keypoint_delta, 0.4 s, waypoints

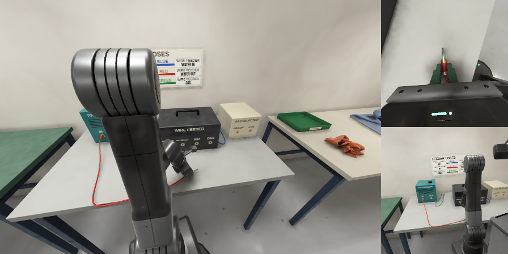R -4 573 430, 36 91 20, 49 0 -87, 15. Base. Camera 599, 0 55 83, 100 0 0

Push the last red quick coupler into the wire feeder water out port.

R490437495506500488493500513 B500500500
